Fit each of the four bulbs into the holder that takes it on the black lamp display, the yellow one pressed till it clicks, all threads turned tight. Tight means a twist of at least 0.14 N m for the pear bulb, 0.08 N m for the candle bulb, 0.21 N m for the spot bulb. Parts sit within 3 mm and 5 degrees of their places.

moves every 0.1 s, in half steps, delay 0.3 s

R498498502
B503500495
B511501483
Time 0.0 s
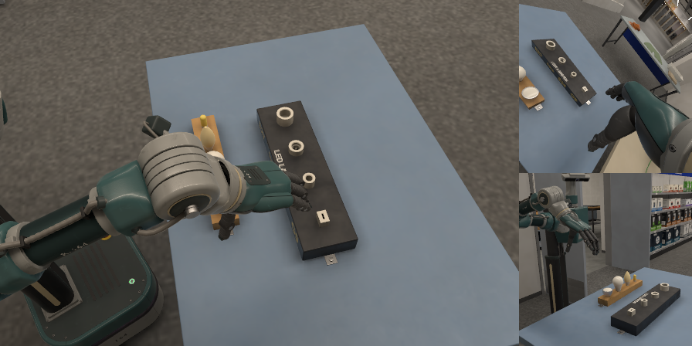C553 R499640338500600501582500557096t515488623i521606624m504606625r487607622l472604602e404613300

B522501465
B533501449
B540500437
B545500431
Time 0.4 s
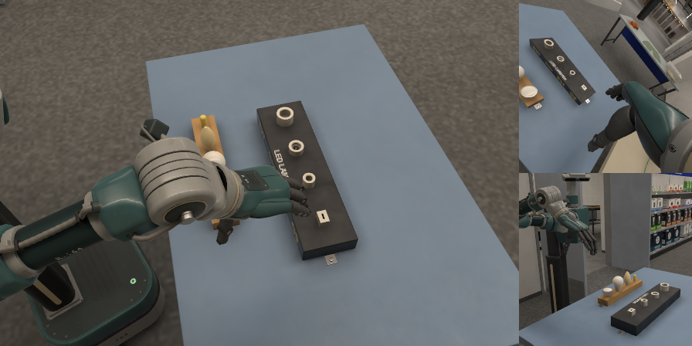C553 R499640335500600501584500554096t515488623i521606624m504606625r487607622l472604602e404613300

B545500430
B543501433
B537501442
B529501454
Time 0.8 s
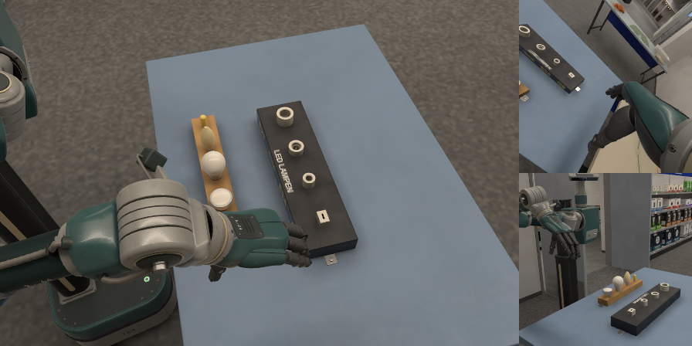C553 R498640317500600501592500538096t515488623i521606624m504606625r487607622l472604602e398613300

B518500470
B507500487
hold
hold
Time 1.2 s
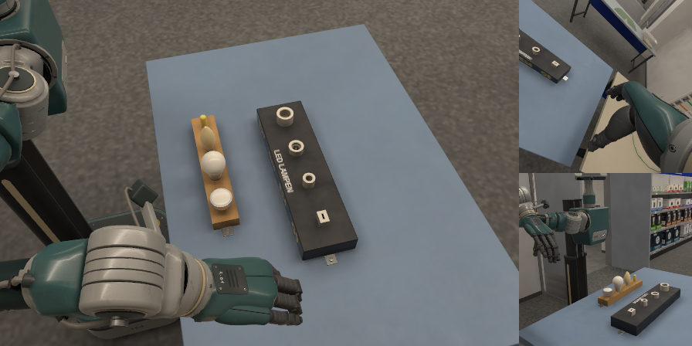C553 R494640303500600501597500523096t515488623i521606624m504606625r487607622l472604602e392613301

hold
hold
hold
hold
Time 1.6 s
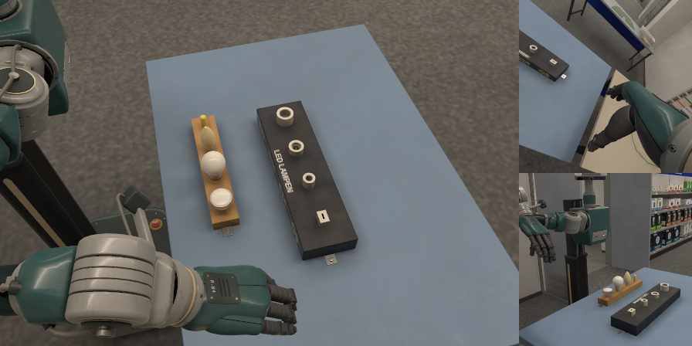C553 R493640301500600501598500522096t515488623i521606624m504606625r487607622l472604602e391613302

hold
hold
R499490503e502494499
R499478503e502480499
R499464503e502464499
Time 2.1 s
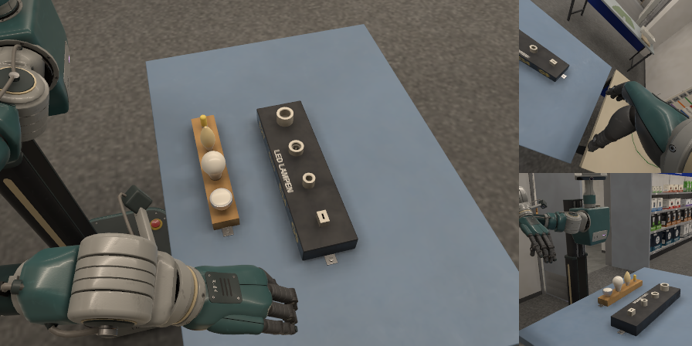C553 R493640301500600501598500522096t515488623i521606624m504606625r487607622l472604602e391613302

R499452503e502454499
R499440503e504452500
R499446503e504458500
R499454503e504464499
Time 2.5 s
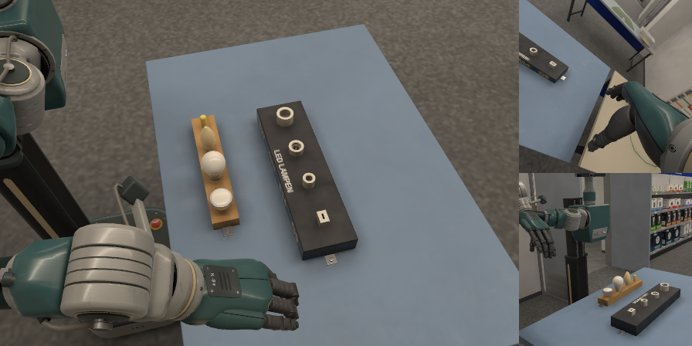C553 R493635301500600501598500522096t515488623i521606624m504606625r487607622l472604602e391609301

R499456503e502462499
R499456503e502460499
R497458503e502458499
R499456503e502456499
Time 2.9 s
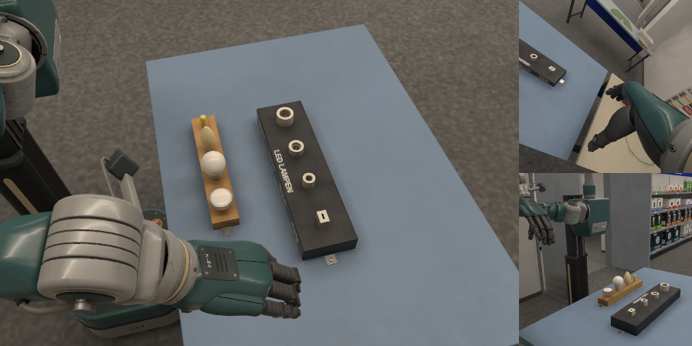C553 R493625301500600501598500522096t515488623i521606624m504606625r487607622l472604602e392600302

R498454501e502454499
R498460501e500454500
R499472503e498462501
hold
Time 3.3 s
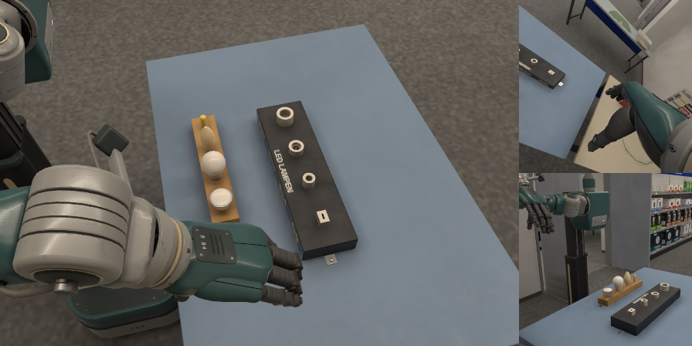C553 R493615301500600501598500522096t515488623i521606624m504606625r487607622l472604602e392590301

hold
hold
R499496503
hold
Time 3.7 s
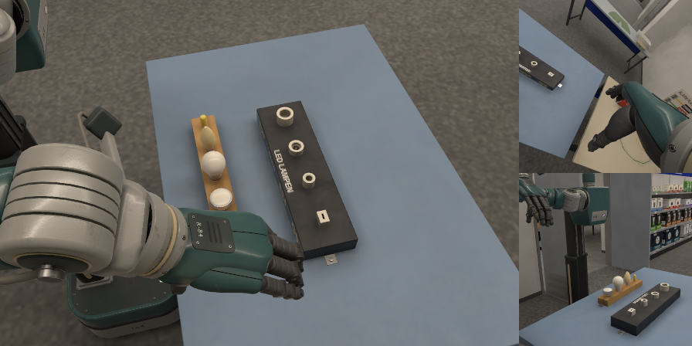C553 R493610301500600501598500522096t515488623i521606624m504606625r487607622l472604602e391583302

E502501
E519506
E548516
E578526
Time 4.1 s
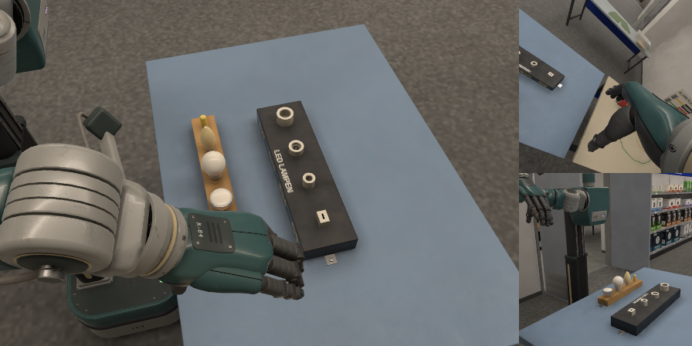C553 R493610301500600501598500522096t515488623i521606624m504606625r487607622l472604602e391583302

E592532
E585529
E557520
hold
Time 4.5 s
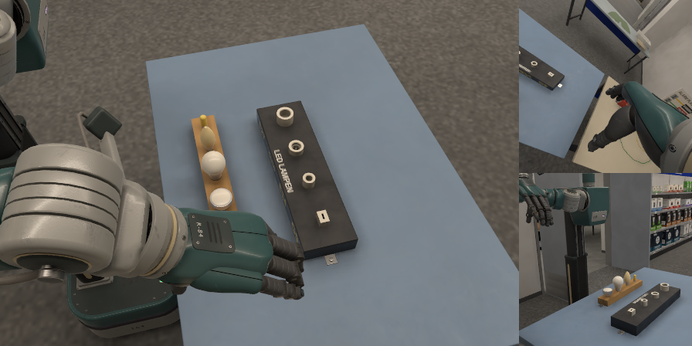C553 R493610301500600501598500522096t515488623i521606624m504606625r487607622l472604602e391583302

hold
hold
hold
hold
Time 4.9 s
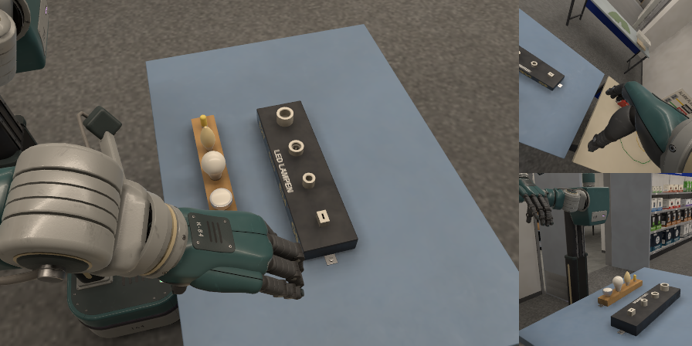C553 R493610301500600501598500522096t515488623i521606624m504606625r487607622l472604602e391583302

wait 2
Rr500499500
Ri501500500m501500500r500480501l501492504
Ri502500500m502500500r501448487l503463506
Rr502437457l507439486
Ri502500500r502457447l506445457
Rr502485460l504473453
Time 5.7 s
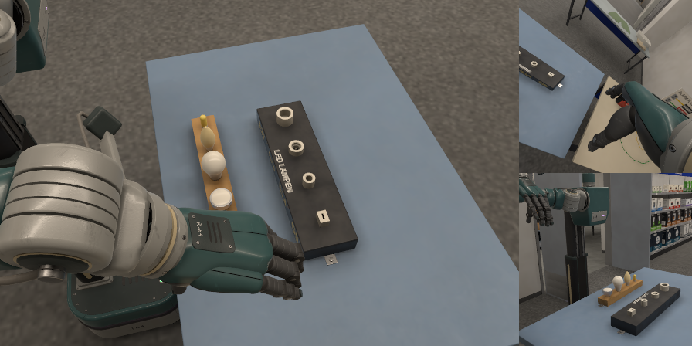C553 R493610301500600501598500522096t515488623i522605624m504606625r487595623l472600605e391583302

Rr501498486l501496471
Rr500500498l500501493
Rr500500497l501500497
R500500504l500500498
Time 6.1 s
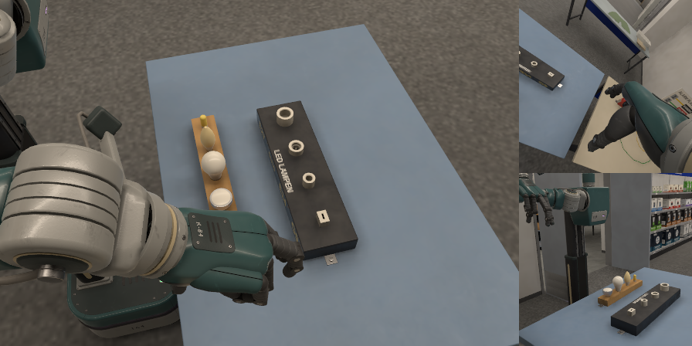C553 R493610301500600501598500522096t515488623i524605624m506606625r490540570l478538565e391583302

R503502510498498502500r500500498
R510508521496496504500r500500499
R516512531494492504500e520494499
R521518540492490503500e526490500
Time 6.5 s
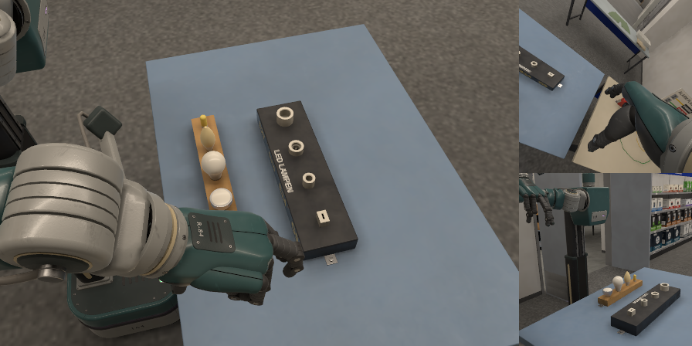C553 R493610301500600501598500522096t515488623i524605624m506606625r490540567l479539560e391583302

R527524548490488505500e536498499
R528532558487486507500e542502499
R529538566487484507500e546500501
R529546574488482505500e548506502
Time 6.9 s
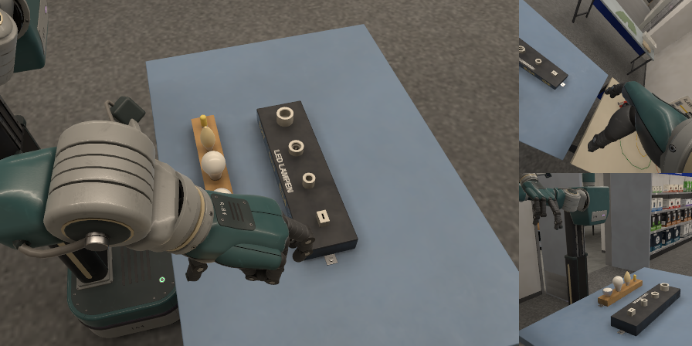C553 R497613308497600496596504527096t515488623i524605624m506606625r490540566l479539560e395582301

R526552582490480505500e550514502
R522560588492478505500e554516504
R513568591492478505500e550526504
R507572595494478504500e546534503
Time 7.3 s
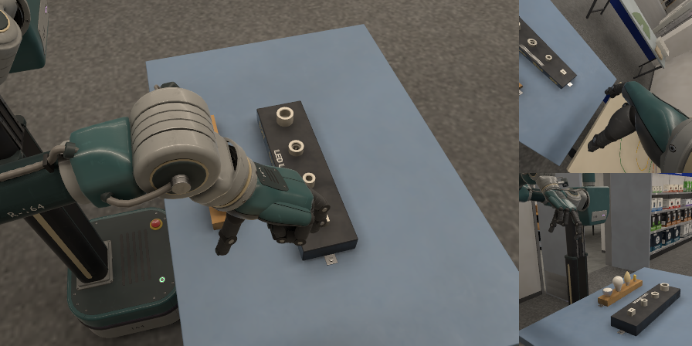C553 R504622321493599486592512538096t515488623i524605624m506606625r490540566l479539560e404582301

R499572598496478504500e548536508
R489574597500478504500e540542507
R481576595502480502500e530550506
R473572592504482500500e522550506
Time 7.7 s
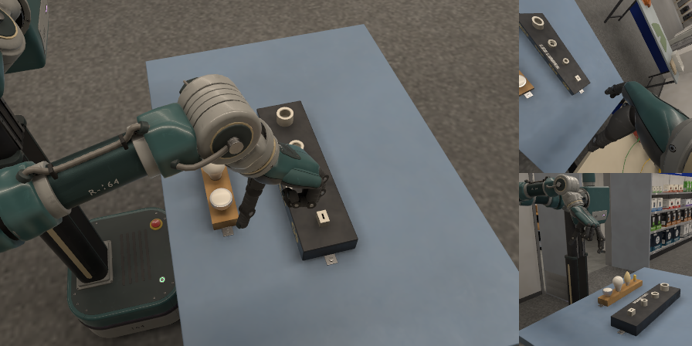C553 R507637340492598480584518551096t515488623i524605624m506606625r490540566l479539560e415588302

R465568588508484499500
R460562581510486499500
R456556573510490499500e498540504
R455548565510492499500e488582505
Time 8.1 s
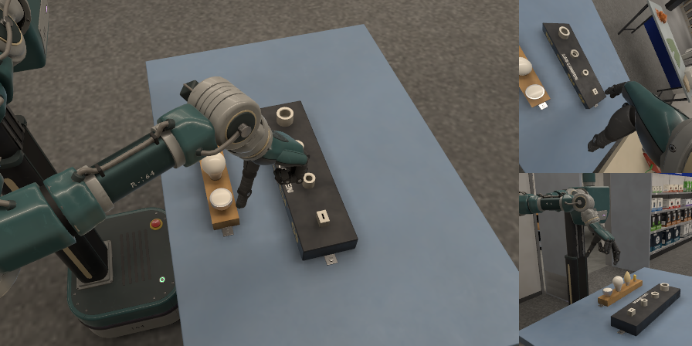C553 R503653359493598480576518563096t515488623i524605624m506606625r490540566l479539560e423598303

R452544557512494499500e475588506
R452538547512498497500e468564504
R457528539510500497500e468546502
R459522533510502497500e468540504
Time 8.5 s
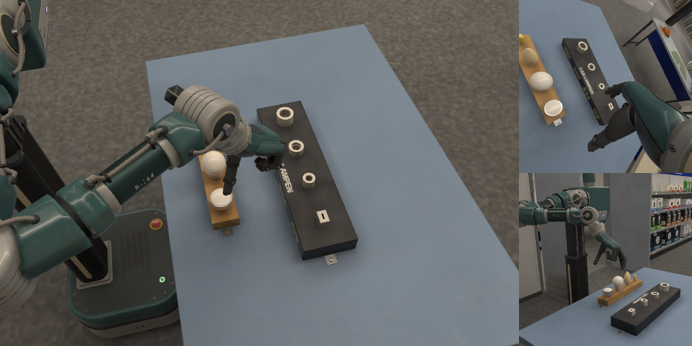C553 R494664374495599487571513569096t515488623i524605624m506606625r490540566l479539560e423609304

R462518527508502497500e466532501
R464514521508504499500e466528501
R471510516506504498500
R475508510506504498500
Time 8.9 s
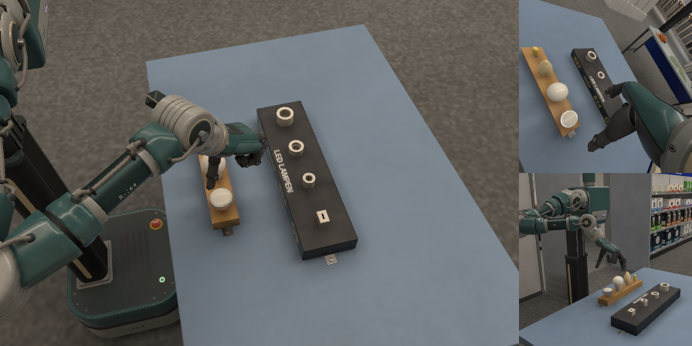C553 R486670381497600495572506569096t515488623i524605624m506606625r490540566l479539560e417621305

R479506508
R483504507502502498500
R492500505502502498500
R494500504
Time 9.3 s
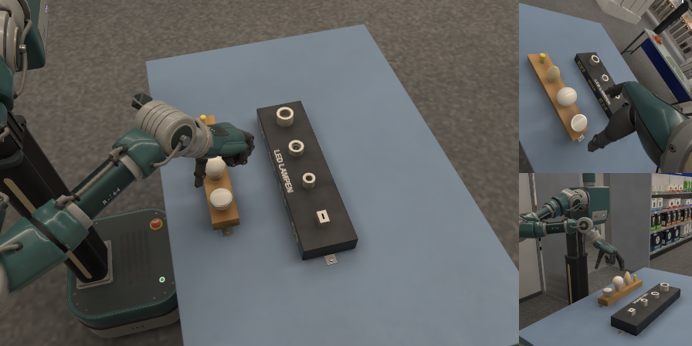C553 R480672384499600499574501567096t515488623i524605624m506606625r490540566l479539560e410626306

R498500502
hold
hold
hold
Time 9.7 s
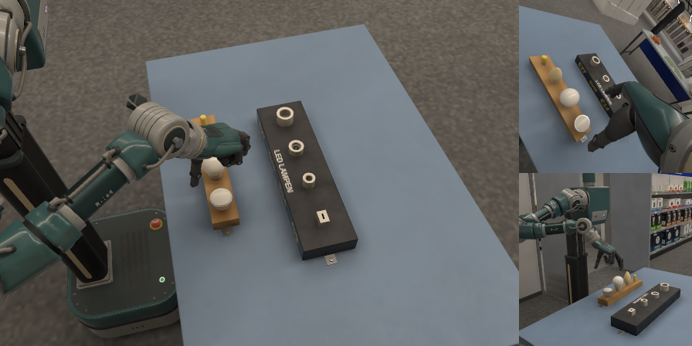C553 R479673384499600501575500567096t515488623i524605624m506606625r490540566l479539560e407628306

hold
hold
R496498504
R496498506
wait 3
R498508502t500505501i500491501m500494500
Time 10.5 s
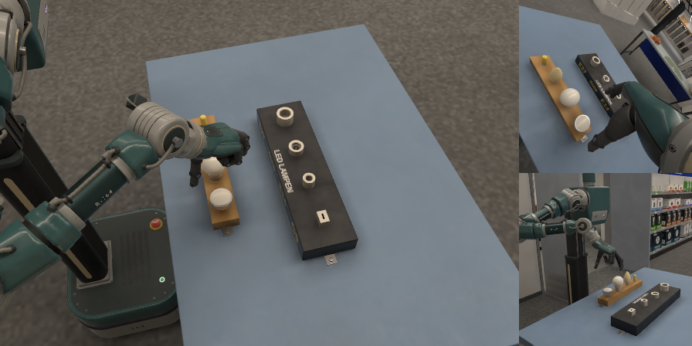C553 R479673384499600501574500567096t515488623i524605624m506606625r490540566l479539560e407628306

R498520502t500511501i500486501m500489500
R498540502t500511501i500486500m500488500
R496556502t500513500i500489500m500488500
R496566502t500510500i500495500m500489500
R496568502t500506500i500497500m500495500
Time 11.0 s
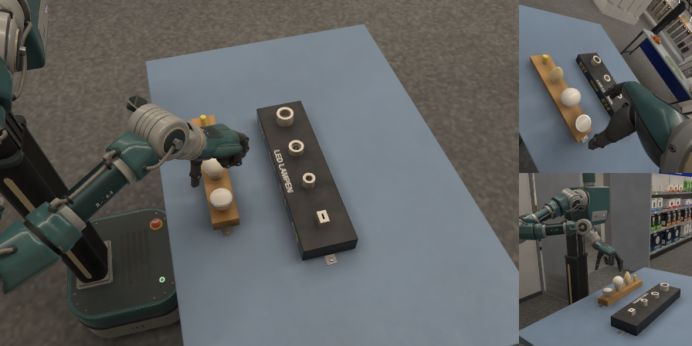C553 R478675385499600501574500567091t515493624i524597626m506601625r490540566l479539560e407629306

R498568502m501500500
R498566502t500507500i500496500m500498500r500501499l500500499
R498556502t500502500i500499500m500498500r500501500l501500500
R498544502t500506500i500497500m500496500r500500499
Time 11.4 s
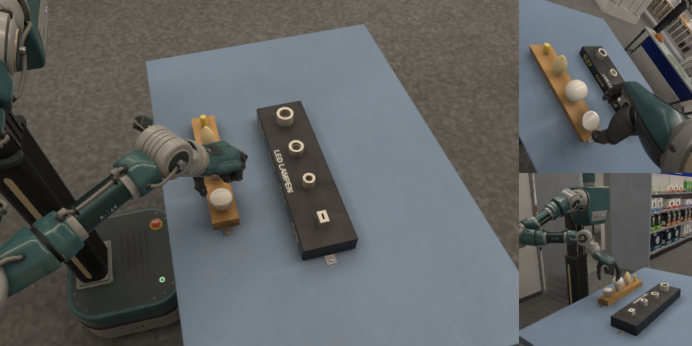C553 R478688384499600500574500567066t515506624i524587625m506587625r490540566l479539560e404635309

R498528502t500498500i500501500m500499500r500500501l500500501
R498514502
Ri500502500
hold
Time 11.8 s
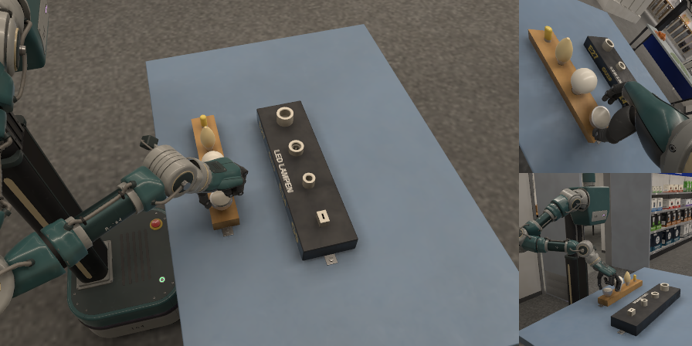C553 R478700384499600500574500567060t515510624i524584625m506586625r490540566l479539559e402641312

R498500502r500500499
hold
Rt500503500i500497500m500497500
Rt500505500i500495500m500495500
Rt500505500i500495500m500495500
Rt500505500i500495500m500495500
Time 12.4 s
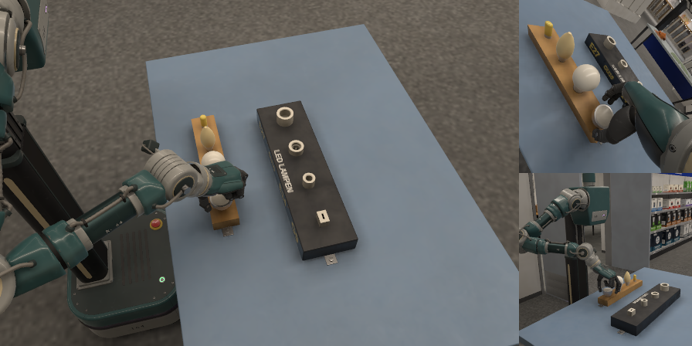C553 R478702384499600500574500567062t515508624i524586625m506585625r490540566l478539560e401642312

Rt500504500i500495500m500495500
Rt500504500i500495500m500495500
Rt500504500i500495500m500495500
Rt500499500i500495500m500499500
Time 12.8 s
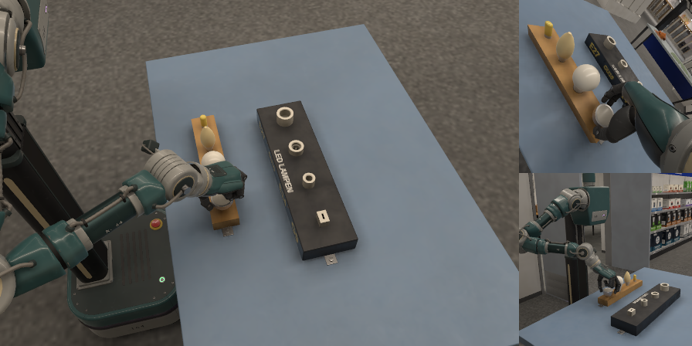C553 R478702384499600500574500567050t515514624i524579625m506579625r490540566l478539560e401642312

Ri500495500
Rt500502500i500499500m500498500
Rt500510499i500499500m500496499r500500499l501500498
Rt501516498i499497499m500493498r500500497l501500497
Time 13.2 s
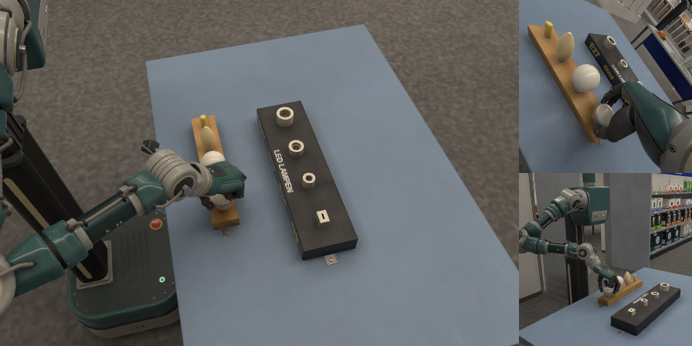C553 R478702384499600501574500567046t515514625i524574625m506576626r490540566l478539560e401642312

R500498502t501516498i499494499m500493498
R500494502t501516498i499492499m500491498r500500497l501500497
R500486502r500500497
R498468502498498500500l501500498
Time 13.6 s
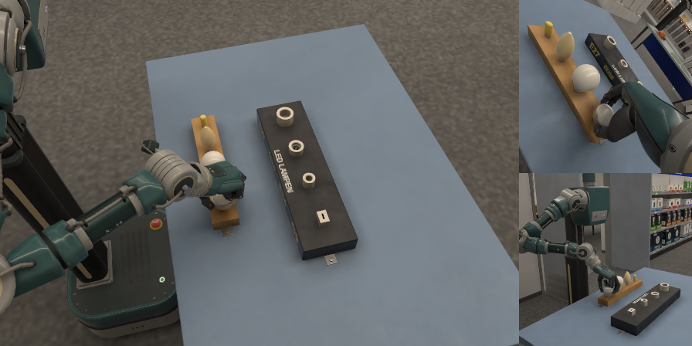C553 R478702384499600500574500567043t515517624i524574625m506575625r490540564l479539558e401642312

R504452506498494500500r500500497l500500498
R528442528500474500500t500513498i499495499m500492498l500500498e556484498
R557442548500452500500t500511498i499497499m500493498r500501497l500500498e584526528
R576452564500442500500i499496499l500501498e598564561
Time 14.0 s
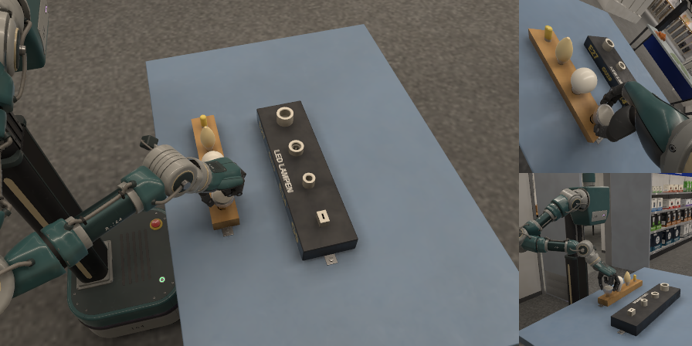C553 R478697384499600500574501568042t516517625i524572626m506575626r490540561l480539555e402640311

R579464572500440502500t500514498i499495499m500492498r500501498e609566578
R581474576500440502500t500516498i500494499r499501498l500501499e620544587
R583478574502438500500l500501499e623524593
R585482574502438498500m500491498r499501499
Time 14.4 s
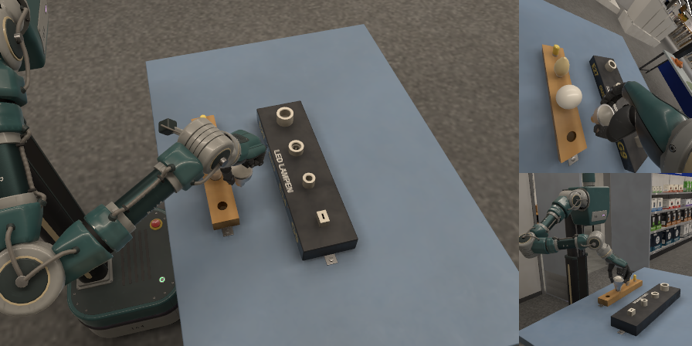C553 R490687395499600500548501588042t515517624i524572625m506575625r491541558l479540553e417645317

R583486574500440498500i499494499r500502499l500501499
R575492570500448498500
R564496559500458498500
R541500537500476498500
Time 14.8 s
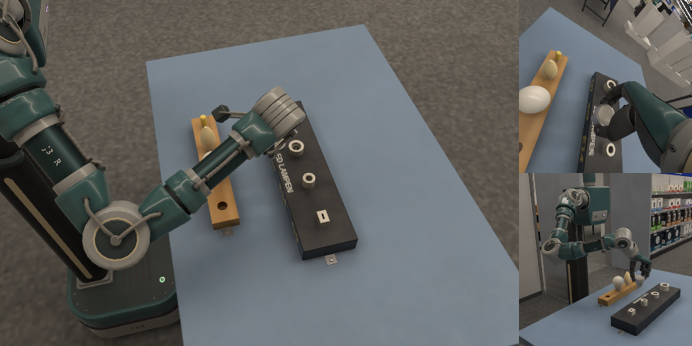C553 R508683410498600500504500600041t515517625i524572625m506575626r490542556l478541551e443651337

R519504519
R504508506
R500508502t500510498i499497499m500493498
R498508500
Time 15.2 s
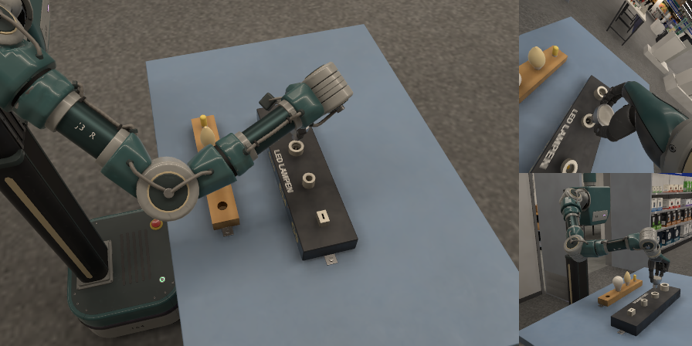C553 R520683421499600500479500598041t515517625i524572625m506575626r490543556l478541551e460648355

R498506502
R498504502t501512498
R496504502t501513498i499495499
Rt501515498m500492498
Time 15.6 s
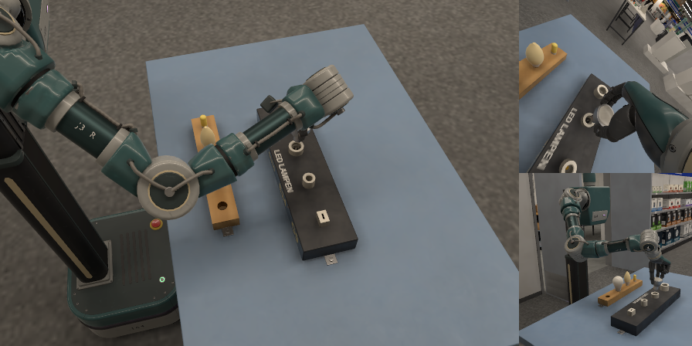C553 R520685421499600500479500598042t515516624i524572625m506575625r490543556l478541551e461648356

hold
hold
R496502502498500498500m500491498
R496508504496500498500
R494514504494500498500
